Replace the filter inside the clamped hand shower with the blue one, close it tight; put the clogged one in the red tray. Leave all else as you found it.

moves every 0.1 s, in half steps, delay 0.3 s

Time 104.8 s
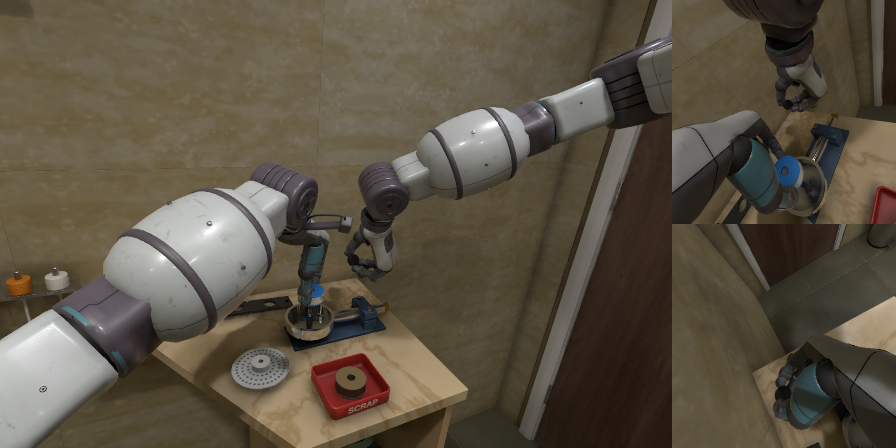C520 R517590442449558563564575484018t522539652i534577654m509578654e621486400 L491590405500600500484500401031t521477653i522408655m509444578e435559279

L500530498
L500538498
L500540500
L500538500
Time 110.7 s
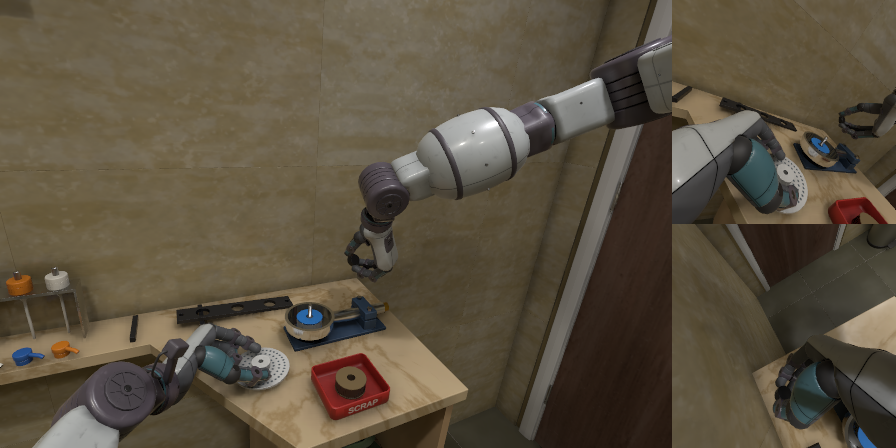C520 R517590442449558563564575484018t522539653i534577654m509578654e621486400 L470613377578550538542503409029t523476653i522409655m509446593e445582218

Lt493501500
Lt491501500
Lt490501500i498499500
Lt493499500i499502500
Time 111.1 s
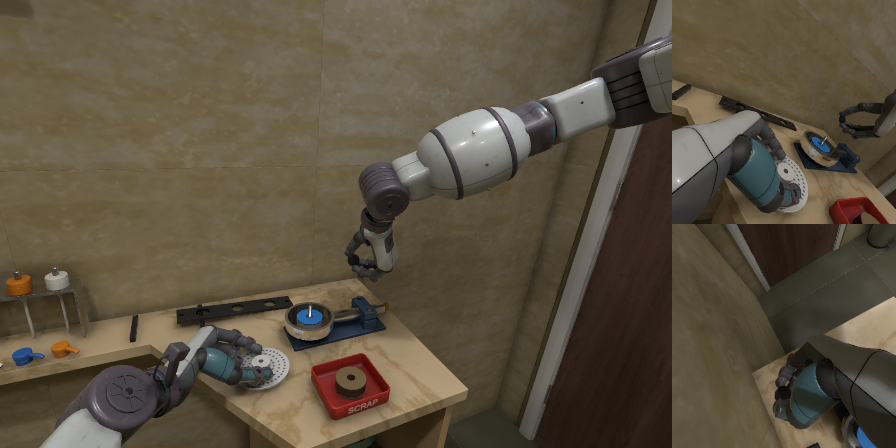C520 R517590442449558563564575484018t522539653i534577654m509578654e621486400 L470614377578549539542504409028t526476653i523408655m509446593e446582219

Lt494496500i499505500
Lt495492500i500509500
Lt495489500i501512500
Lt495488500i501513500
Lt495495499i500503499
Li500504498m500500499
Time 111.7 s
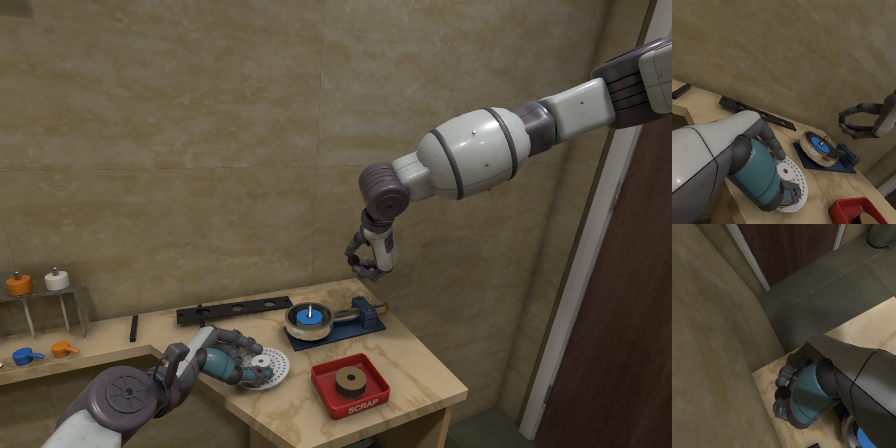C520 R517590442449558563564575484018t522539653i534577654m509578654e621486400 L470614377578549539542504410024t527473654i523411655m509446593e446582219

Lt495493497i500507497m500501496
Lt495491497i500510497
Rt499513496m500493497 Li500509498m500500496
L498508498m500500496
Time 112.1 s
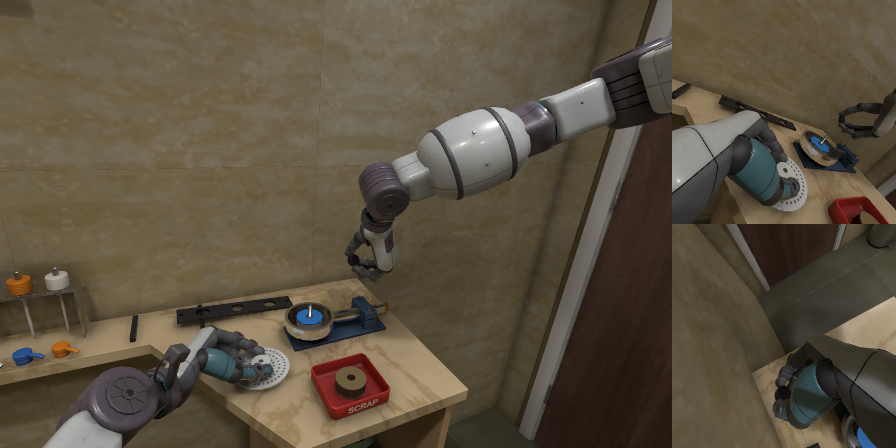C520 R517590442449558563564575484018t522539653i534577654m509578654e621486400 L470614377578549539542504409016t527468654i524417654m509446593e446582219

L498500498m500500496
L498490498
L498476500m500500496
L500462500
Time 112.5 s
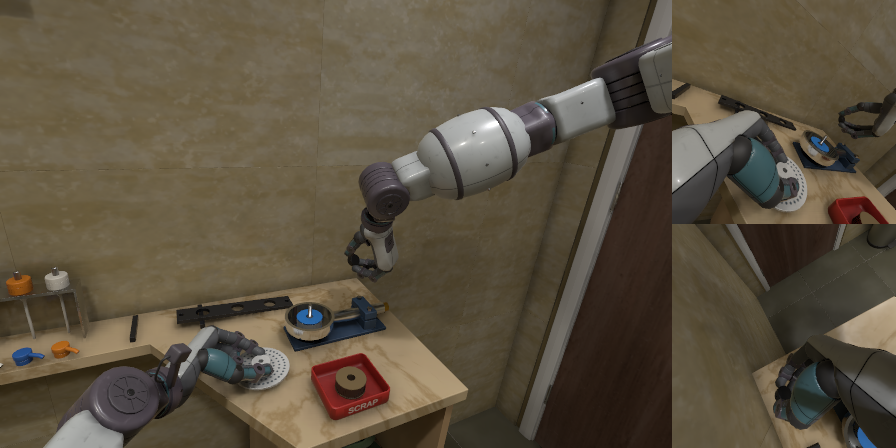C520 R517590442449558563564575484018t521539653i534577654m509578654e621486400 L471614377578549539542504409014t527467653i524419654m509446587e446582218

L500444498t502495499i501506499m500500496
L502428500t501498500i500503500m500499497
L506422508t502498500
L515428519t501497500i500504499m500499500
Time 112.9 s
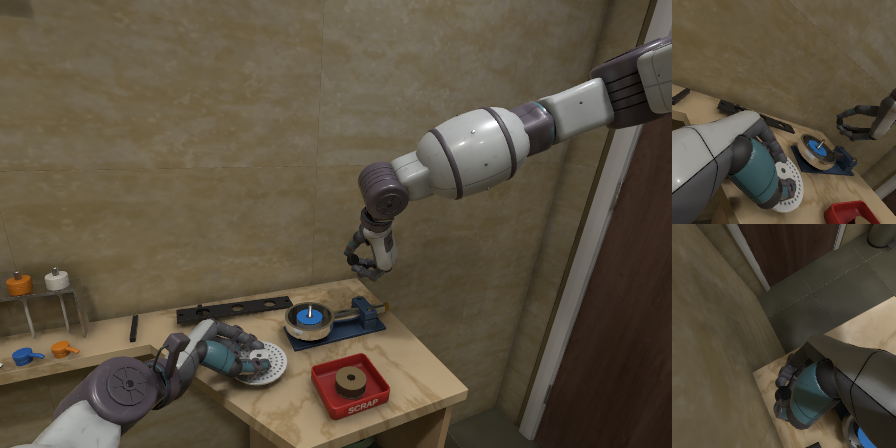C520 R517590442448558563564575484018t521539653i534577654m509578654e621486400 L470608377578550538542503410014t522466652i523418654m509446583e444581218

L528450537t502495499i501505499m500499500
Rt502513496 L541470554t501496499i500504499
L551490568t500497499i500503499
L556502573m500500501
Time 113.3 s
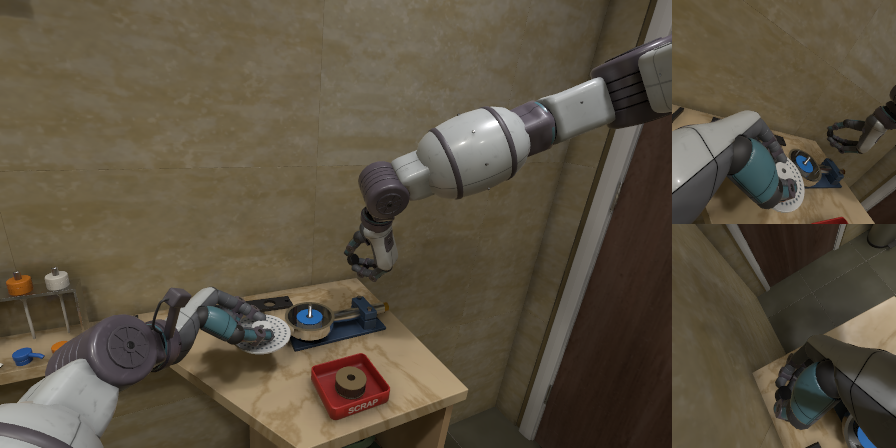C520 R517590442448558563564575484018t521539653i534577654m509578654e621486400 L472594379578550539543503410015t523467653i523418655m509445581e442580220

L554506571t500496499i500504499
L549506564t501494499i500505499m500501500
L536504548t502493499i501506499m500500499
L526502533t502493499i501507499m500500498
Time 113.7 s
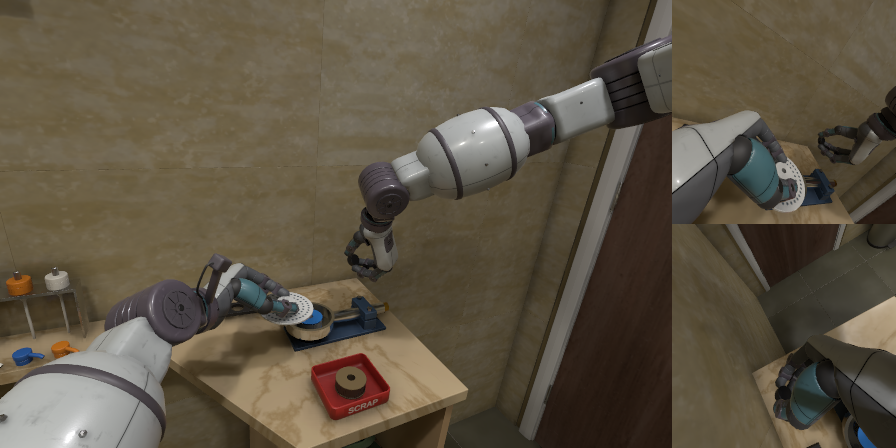C520 R517590442449558563564575484018t521539652i534577654m509578654e621486400 L482590392578550538542503409016t524467653i523418654m509444581e448583234

L513500515t501492498i501508498m500499498
L502502504t500496499i500505499
Lt499498500i500503500m500500501
Lm500501502
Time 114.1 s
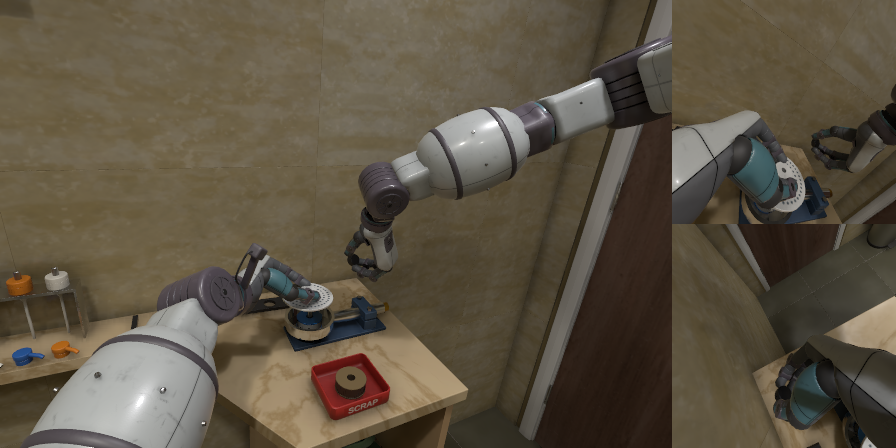C520 R517590442449558563564575484018t521539652i534577654m509578654e621486400 L491591404578550538542503409015t525466653i523418655m509445580e455584246

L500504500i500503499m500501503
L502516500502500494500t500495499i501505499
L502528500504500490500
L500530500504500492500
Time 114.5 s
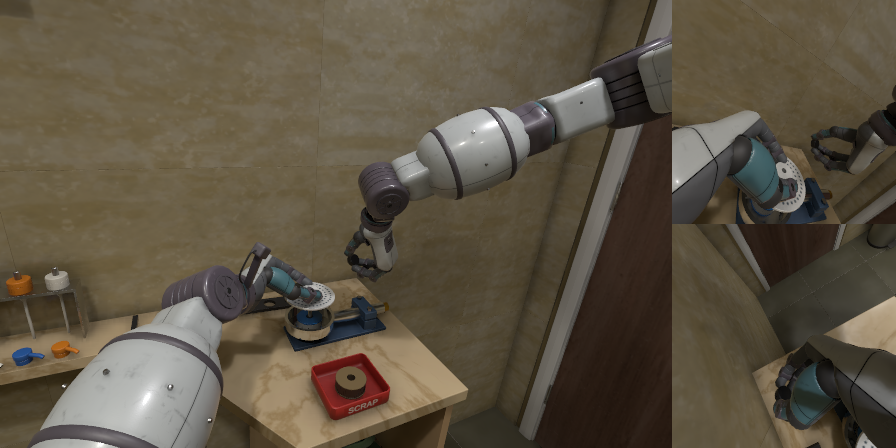C520 R517590442449558563564575484018t521539652i534577654m509578654e621486400 L490591404578550538542503409016t524467653i523418655m509445580e455584246

L498526500
L500524500
L502526500
L502522500i500505499
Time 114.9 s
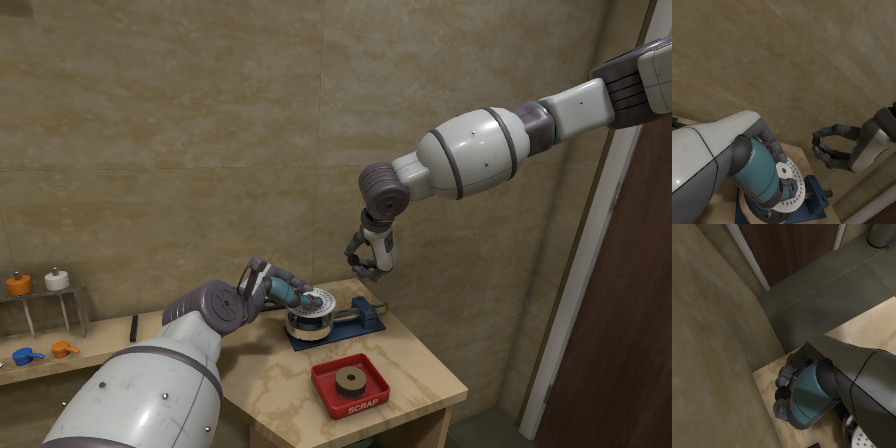C520 R517590442449558563564575484018t521539652i534577654m509578654e621486400 L491596404580545539542503409015t524467653i523418655m509445582e456585245

L500522500
L500522500m500500501
L500520500
L500512500
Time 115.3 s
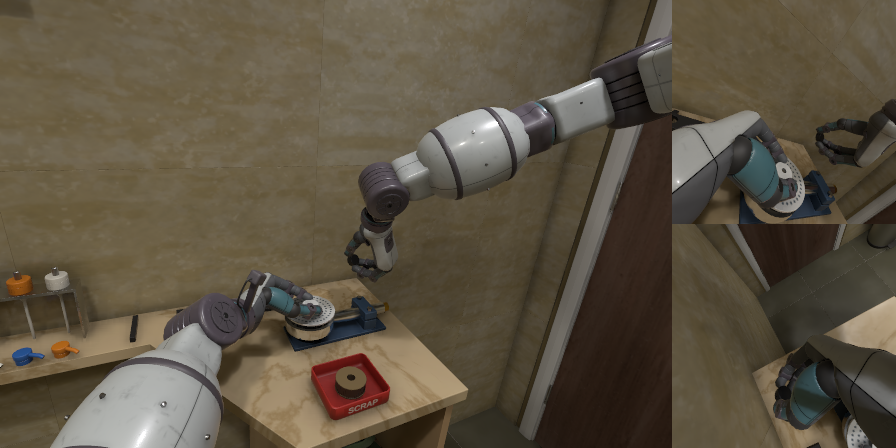C520 R517590442449558563564575484018t521539652i534577654m509578654e621486400 L491601404580545539542503409015t524467653i523418655m509445582e456585245

Lt499494499i500506499
Lt499493499m500500498
Lt499492499i501508498m500499497
R498498500 Lt500494499i501506499m500500498
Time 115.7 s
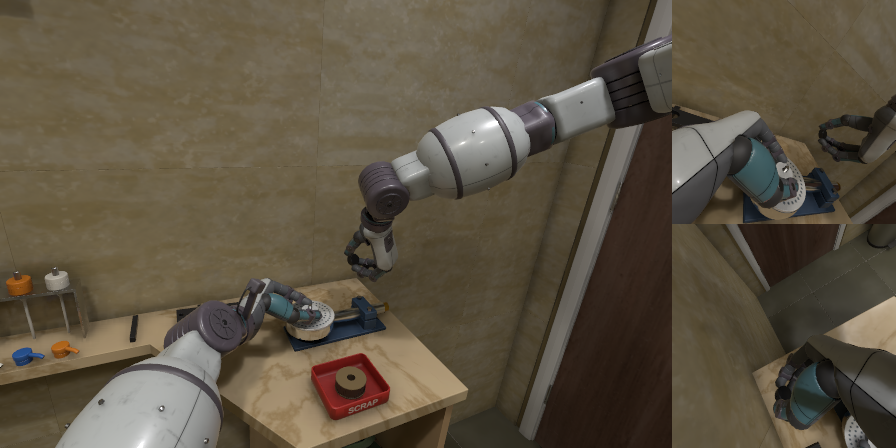C520 R517590442449558563564575484018t521539652i534577654m509578654e621486400 L491603404581544539542504409015t526467653i523418655m509445583e456585245

R491494488494500496500 L502508500t500498500i500502500m500500501
R481492477488500491500 L502506500t499501500i499499500m500501502
R470488465481500483500t502515496i498493498 L502504500m500500502
R464484458475500479500 L502502500t499502500i499499500
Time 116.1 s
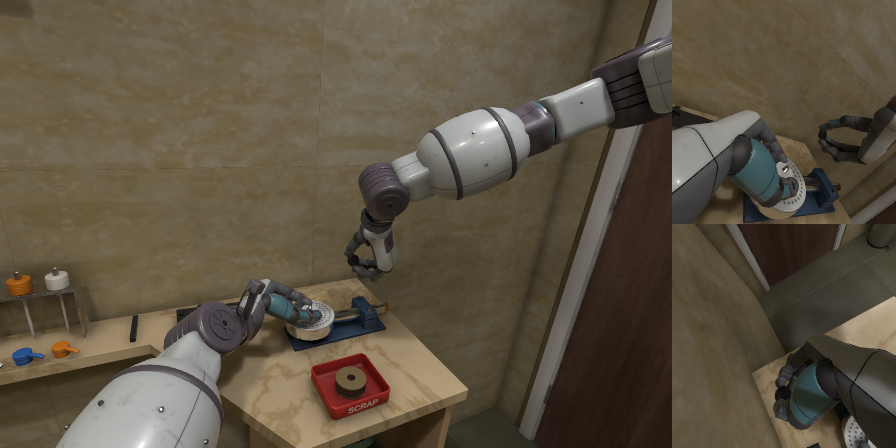C520 R517590442449558563564575484018t521539652i534577654m509578654e621486400 L491604404581544540542504410014t526467653i524419655m509445580e456585244

R460482454471500477500t502517495i498492497m499491496 L498494500i500498500
R460484454471500477500t502519494i498491497m499490496 L496484498t500504500i500496500
R462486452473500477500t502520494i498490497 L492464496t499507500i499491500m500500503
R462486452473500477500e422490510 L486450491t497508500m500501506
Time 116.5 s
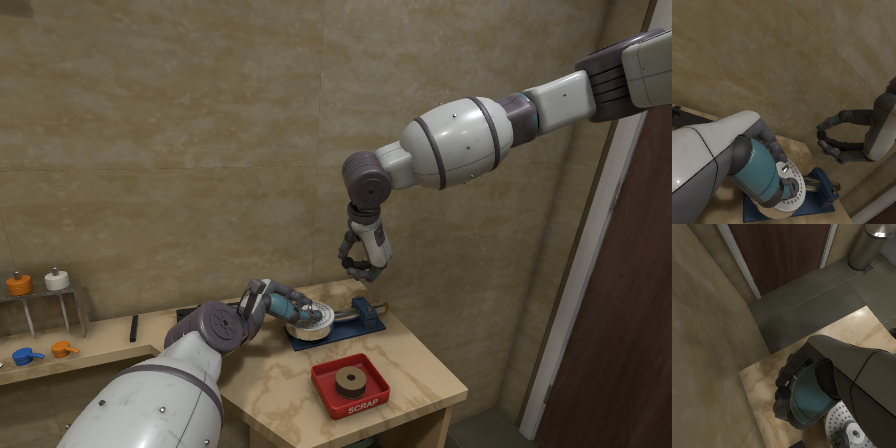C520 R511588433457573553573563473018t522539652i533577654m509578654e609483403 L491603404580544539542503410017t526468653i523417655m509445583e456585244

R460486452471500477500e418492506 L473440479500500502500t497505500m500500507
R460486452471500475500 L460438466498500502500t497502500m499500506
R460486452471500477500 L445444449498500502500m499500504
R462494452471500477500 L435462433m500500503
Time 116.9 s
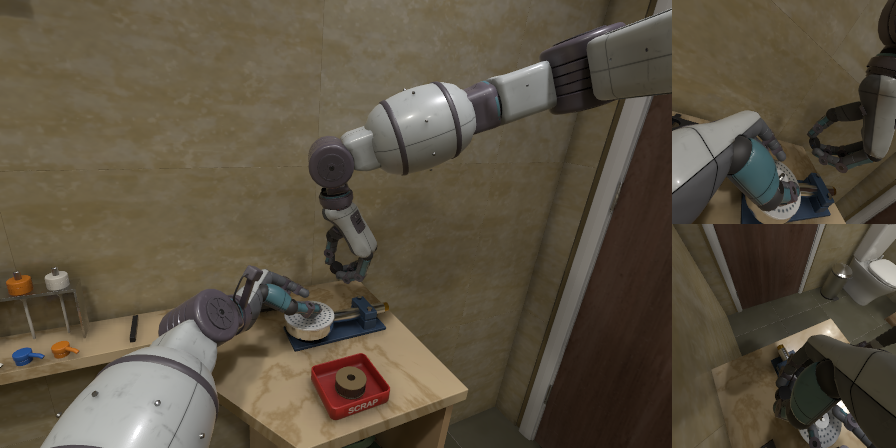C520 R504585422470588536582543462018t522539652i533577654m509578654e594481405 L488595403580545539543503410028t524475653i522409655m509446587e453584242

R462500456473500477500 L428468425500502502500
R464508460475500479500 L428468425500502502500m500500501
R474530469477500481500e427528490 L426470425
R485544483481500483500t501516495i499492497m500492497 L428472425498502502500
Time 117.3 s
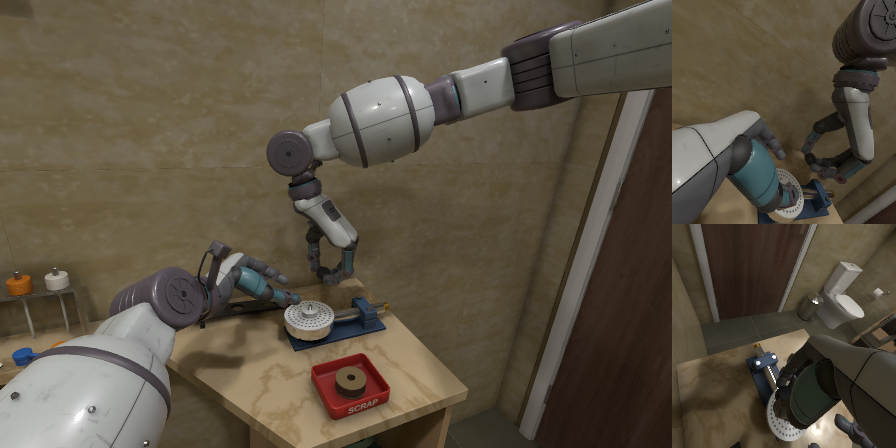C520 R496583410486598516587520455018t522539652i533577654m509578654e577484404 L476584391579547539543503410029t522476653i522408655m509446592e443581230

R492540494490500490500t501513497i499493498m501493498 L428472423
R498530500 L428470427500500502500
R502520500t501513496 L435474431500500502500
R502516498t501514496i499494498m500493497 L445478439
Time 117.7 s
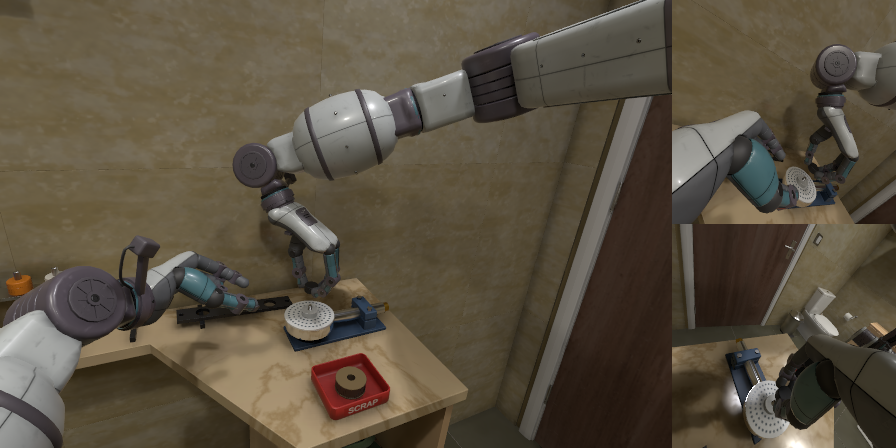C520 R492589404499600502589502454018t522539652i533577654m509578654e566489402 L462579376578549539543503410029t522476653i522408655m508446593e435576218

R500514500 L456482456
R500514500 L471490471498502500500
R498514502 L485496487
R500512502
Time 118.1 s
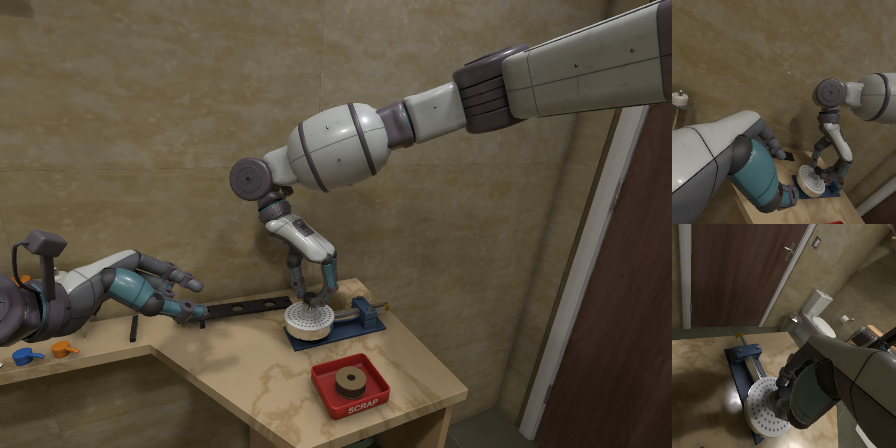C520 R492594404500600501589500454019t522538653i533577654m510578654e564493401 L447572360577550539543504410029t522476653i522408655m508446593e425566202

hold
R500506500t501516495i499492498m499492497
Rt501514496i499493498m499493498
hold
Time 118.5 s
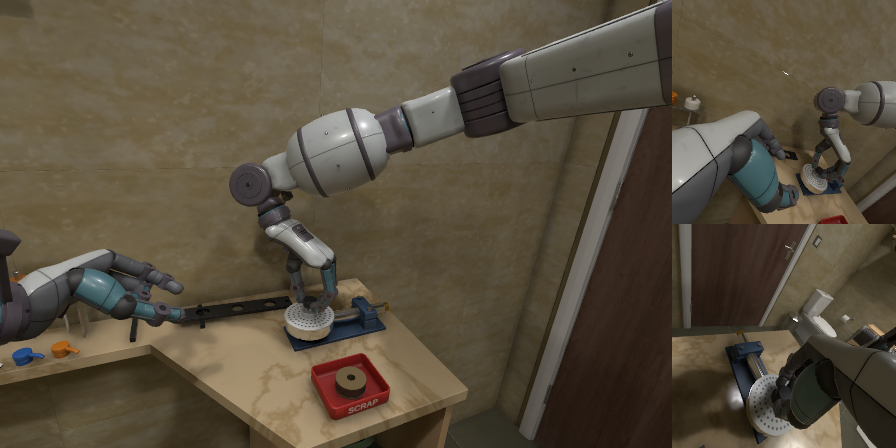C520 R492596404500600501589500454018t522539653i533577654m510578654e563494401 L444571357578550538542504409029t522476653i522408655m508446593e424565200

R500500500t501514496m500492497
R500504500500502500500t501517495i498491497m500491496
R500508500500504500500t501514496i498493498m500492497
R498508500498510500500t501513496m500493497
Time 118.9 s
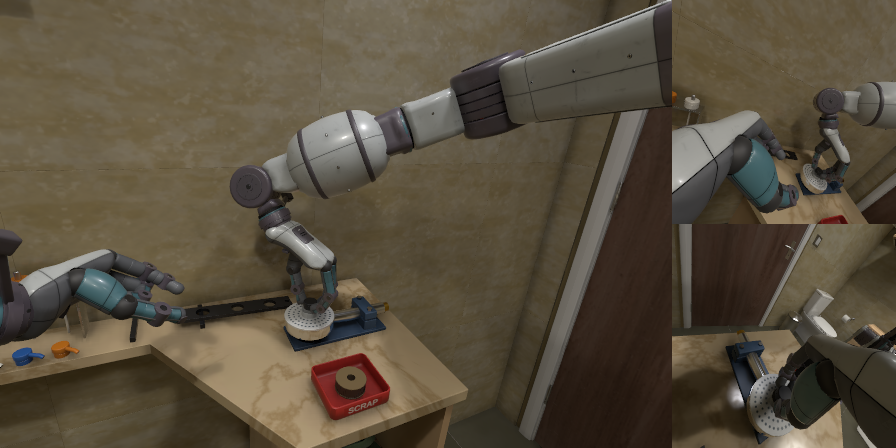C520 R492597404500600501589500454018t522539653i534577654m509578654e563494401 L444571358578550538542503409029t522476653i522408655m508446593e424565200

R498506500498520500500t501516495i498492498m500492497e504504500
R500506500500540500500t502518494i498491497
R500506500500562502500t502520494i498490497m499490497
R500506500500584502500m499490496e550518506
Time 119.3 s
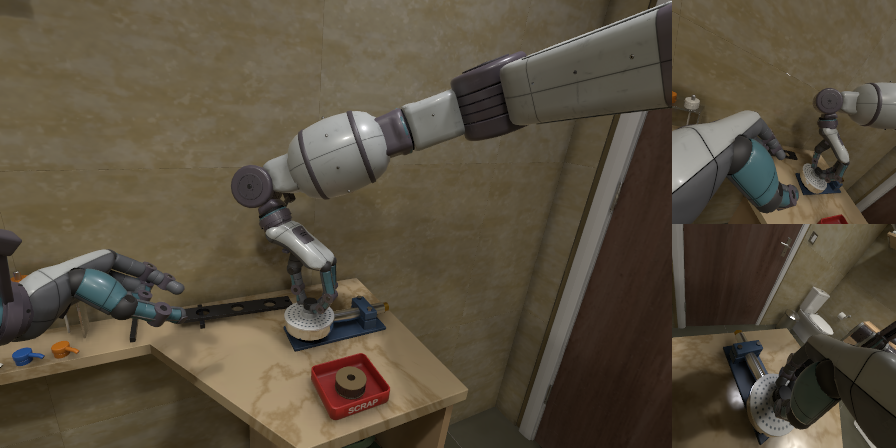C520 R492597404500600500585500447018t522539653i533577654m509578654e564495401 L444571357578550538542503409029t522476653i522408655m508446593e424565200

R502504500500602502500
R500504500500610502500e586514506
R500504500498610502500
R500502502500610504500e610504501
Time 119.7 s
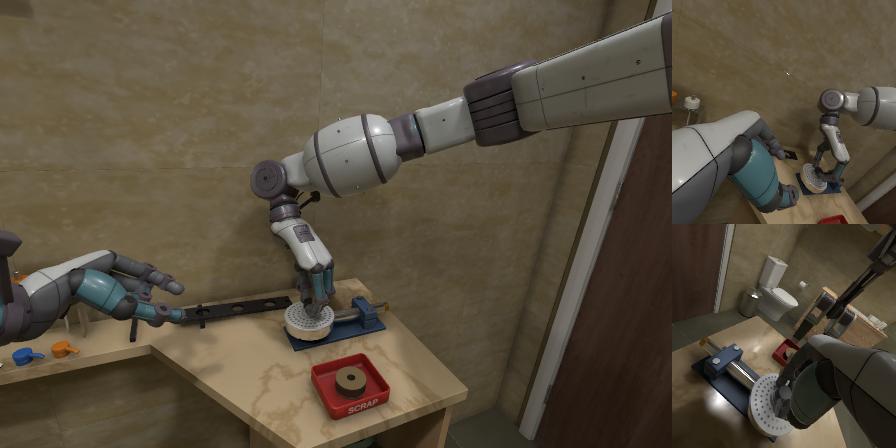C520 R492597404501600501541501409018t522539653i533577654m509577653e574498402 L444571357578550538542503409029t522476653i522408655m508446593e424565200

R500502500500610504500
R500502500500610504500e616490494
R500502502498606504500
R500500502500590504500e582474492
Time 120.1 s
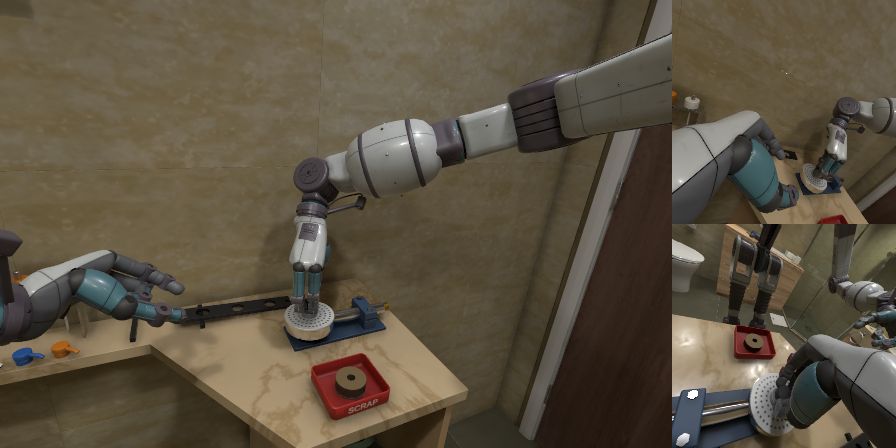C520 R492597404502600501462502407018t523539653i533577654m509577653e595499402 L444571357578550538542503409029t522476653i522408655m508446593e424565200

R500500502500576504500
R498500502500568504500e540460496
R498500500500556504500t500520493
R498500502502544502500e504450504
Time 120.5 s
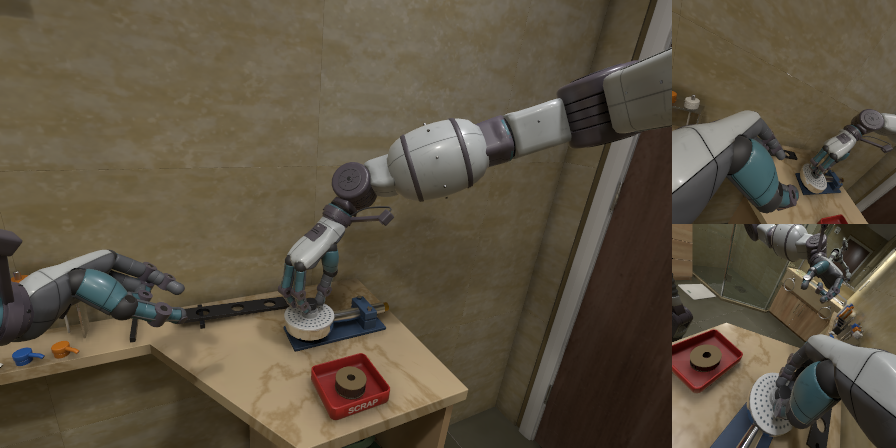C520 R493597404501600500413501451018t523539653i533577654m509577653e612494401 L444571357578550538542504409029t522476653i522408655m508446593e424565200

R498500502502540502500
R498500502500538500500
R500500500500536500500e510496500
R500500500500536500500
